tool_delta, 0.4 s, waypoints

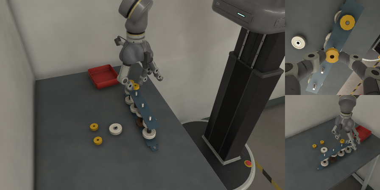R -15 479 650, 0 100 0, 74 0 67, 22, tips 0 -25 175, 30 99 175, 0 21 178, -30 102 174. Base. Camera 629, 2 63 77, 100 -2 0

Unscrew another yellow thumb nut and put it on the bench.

R525460499500500585485t500511497i500500500m500483494r500506496 B501500500
